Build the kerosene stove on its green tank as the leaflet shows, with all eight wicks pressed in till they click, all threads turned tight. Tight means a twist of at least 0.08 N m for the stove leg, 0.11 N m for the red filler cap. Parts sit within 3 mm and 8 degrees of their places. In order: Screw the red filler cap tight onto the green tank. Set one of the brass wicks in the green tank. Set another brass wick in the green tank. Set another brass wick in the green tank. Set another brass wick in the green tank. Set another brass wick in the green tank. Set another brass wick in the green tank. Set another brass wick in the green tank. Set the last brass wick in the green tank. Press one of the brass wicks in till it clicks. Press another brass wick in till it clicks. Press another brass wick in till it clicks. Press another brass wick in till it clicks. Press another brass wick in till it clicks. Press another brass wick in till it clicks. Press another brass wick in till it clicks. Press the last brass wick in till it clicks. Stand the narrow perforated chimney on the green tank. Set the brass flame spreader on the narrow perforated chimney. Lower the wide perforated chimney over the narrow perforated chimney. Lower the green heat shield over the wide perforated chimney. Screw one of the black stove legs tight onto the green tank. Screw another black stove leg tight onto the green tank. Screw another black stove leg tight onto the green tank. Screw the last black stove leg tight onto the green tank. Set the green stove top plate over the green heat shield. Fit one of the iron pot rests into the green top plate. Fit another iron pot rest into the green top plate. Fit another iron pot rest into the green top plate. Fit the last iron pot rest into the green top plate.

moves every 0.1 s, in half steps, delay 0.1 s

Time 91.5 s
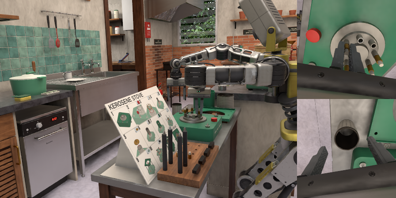C512 R540579635500600500599500484083e610510640 L561584564500600500404500528011e544527494

L500500500
hold
L500484500
L500460500
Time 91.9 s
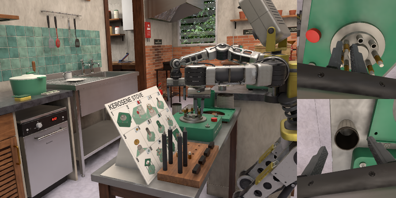C512 R539579635500600500599500484083e610510640 L561584564500600500404500528018e544528494

L497454486
L488470462500496500500
L480490436500492500506
L475504415501492498500
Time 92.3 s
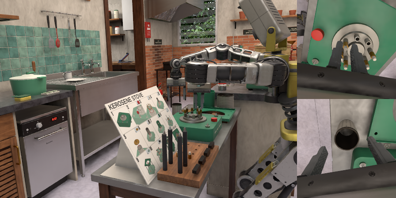C512 R540579635500600500599500484083e610510640 L560577561499600500404499527018e544524490

L472514405499492497500e526504399
L471518403498492499500
L473518403499490502500
L474520401500490500500
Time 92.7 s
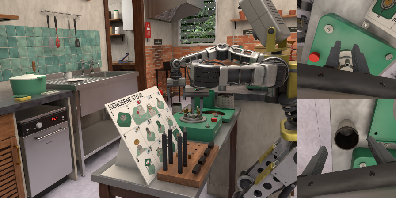C512 R539579635500600500599500484083e610510640 L554579541500600500402500521024e550526468

L471520403498492499500
L471520403498492499500
L473520403500490500500
L471520403499490502500
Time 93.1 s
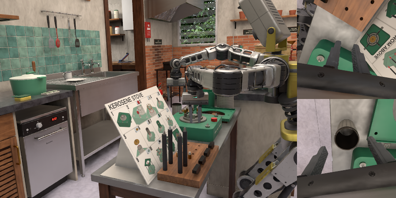C512 R539579635500600500599500484083e610510640 L548583522500600500401500515024e562529448

L471520403497490501500
L470522404498490499500
L472524405500490500500
L472526405500492500500
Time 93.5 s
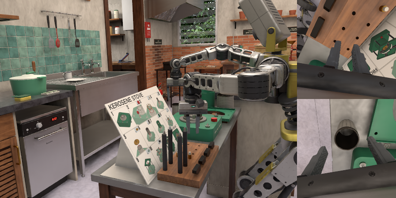C512 R539579635500600500599500484083e610510640 L541588497500600500400500506024e577530435

L474528412500492500500
L478532426499492502500
L486542450499494502500
L495556479
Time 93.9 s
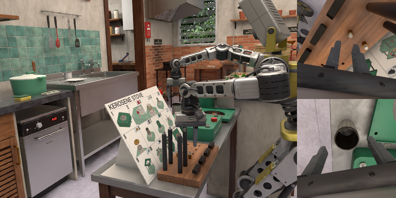C512 R539579635500600500599500484083e610510640 L535594478500600500400500500024e588529429

L499548497
L499522502
hold
hold
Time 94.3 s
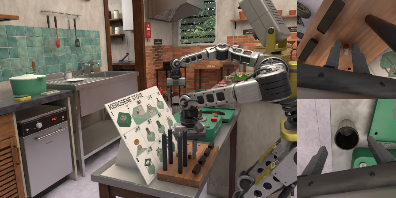C512 R539579635500600500599500484083e610510640 L535603476500600500400500499024e587529430

hold
L500500500500500500476
hold
hold
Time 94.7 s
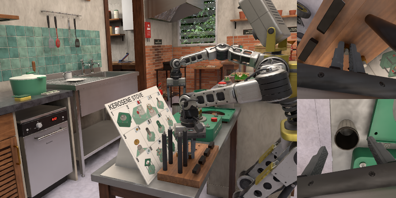C512 R539579635500600500599500484083e610510640 L535603476500600500400500499011e587529430

hold
L500496500
L500480500
L501464504
L503458527
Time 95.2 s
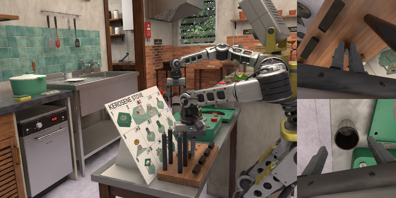C512 R539579635500600500599500484083e610510640 L535601475500600500400500499011e588529429

L506460553498498499500
L511466576
L513470589500496500500
L512472598e436500537
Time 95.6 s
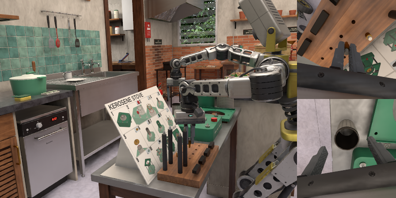C512 R539579635500600500599500484083e610510640 L537592489500600499400500498011e583529432

Re500498500 L511472600501496498500e433494546
L514474598e432492552
L513476596500498500500
L514478598502496501500
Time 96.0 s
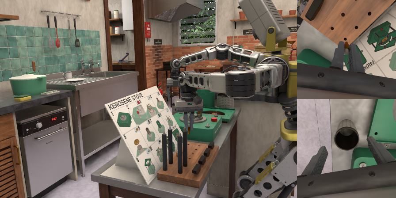C512 R539580635500600500599500484083e610510640 L539587508500600499400500495011e568529442

L512478598
L512476598500498500500
L513476600500496500500e448486586
L514478598e456482586
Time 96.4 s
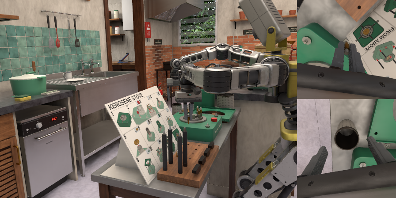C512 R539579635500600500599500484083e610510640 L542581529500600499400500493011e555528459

L514478598502498501500
L512480598502496501500
L513484596
L511494582501498498500
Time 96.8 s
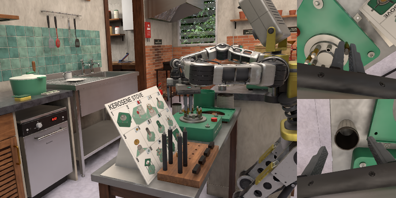C512 R539579635500600500599500484083e610510640 L545576554500600500401500490011e546524479

L508504562
L503514533
L500516511
L500510500
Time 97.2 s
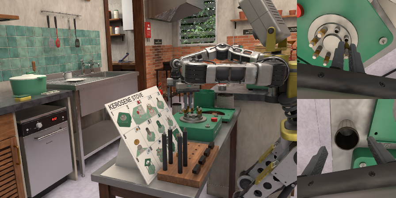C512 R539579635500600500599500484083e610510640 L547578565501600500401500489011e544525493

hold
hold
L500506500
L500514500
L500518500
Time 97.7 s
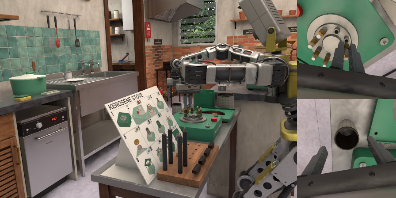C512 R539579635500600500599500484083e610510640 L547579565500600500401500489011e544526493

L500518500e500502500
L500518500
L500518500
L500512500
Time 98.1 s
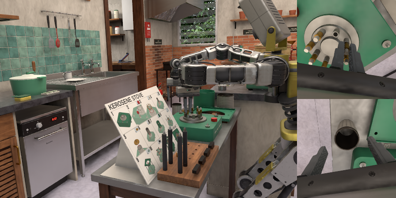C512 R539579635500600500599500484083e610510640 L547583565500600500401500489011e544527493

hold
hold
L500502500500500500510
L500502500500500500507
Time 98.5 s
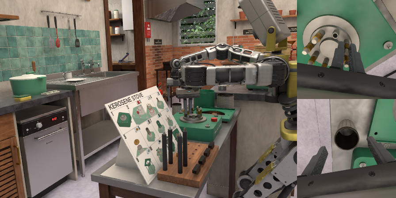C512 R540579635500600500599500484083e610510640 L547584565500600500401500489011e544528493

hold
hold
L500484500
L500460500
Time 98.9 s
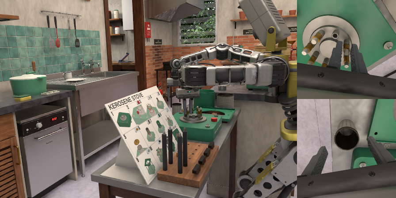C512 R539579635500600500599500484083e610510640 L547584565501600500401501489018e544528493

L495454485499506502500
L489470460500518500500
L484490437500530500506
L480504425500534500500
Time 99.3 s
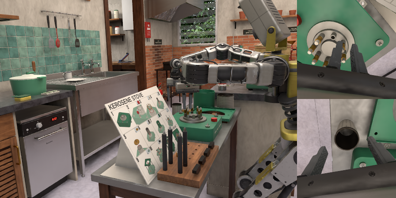C512 R539579635500600500599500484083e610510640 L545576559500600500400500499018e544525489

L480510420500536500500
L478514420500538500500e523502423
L478516420500538500500
L480516420500538500500
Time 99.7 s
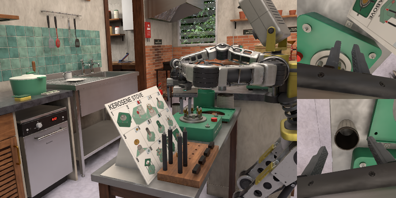C512 R539579635500600500599500484083e610510640 L540579542500600500404500527024e548526472

L480518420498538499500
L480518420498538499500
L480518420500538500500
L478518420500538500500
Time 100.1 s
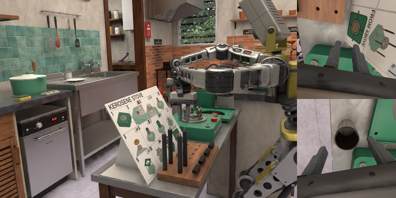C512 R539579635500600500599500484083e610510640 L536583524500600500415500553024e556528457

L478518420500538500500
L480518420500538500500
L480518420499538502500
L480518420497538501500
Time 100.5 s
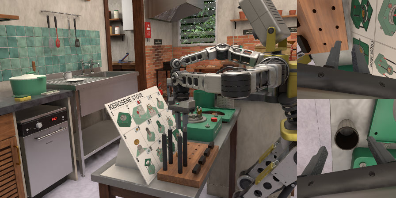C512 R539579635500600500599500484083e610510640 L531587506500600501434500575024e566530445

L480520420498538499500
L480524420500538500500
L479526427500536500500
L483532434500534500500
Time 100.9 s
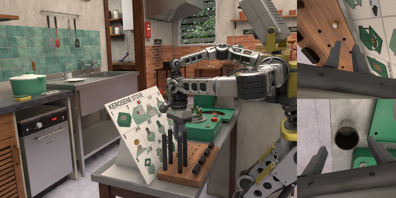C512 R539579635500600500599500484083e610510640 L527591491500600500455500589024e575530437

L487542453500526500500
L495554479499512502500
L498548495499504502500
L500524500
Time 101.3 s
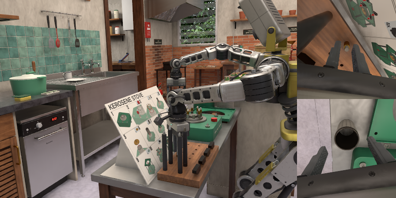C512 R539579635500600500599500484083e610510640 L524602481500600500472500596024e578530435

hold
hold
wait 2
L499498502500500500476
hold
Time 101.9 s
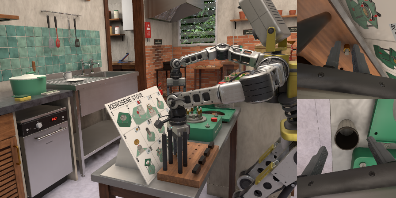C512 R539579635500600500599500484083e610510640 L524603481500600500472500596024e578531435

L500500500
hold
L500490500
L500472500
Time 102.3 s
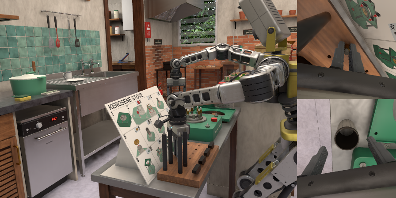C512 R539579635500600500599500484083e610510640 L524603481500600500472500596011e577531435

L505458515
L517456542500504500500
L524460570500508500500
L530464587500510500500e463496525
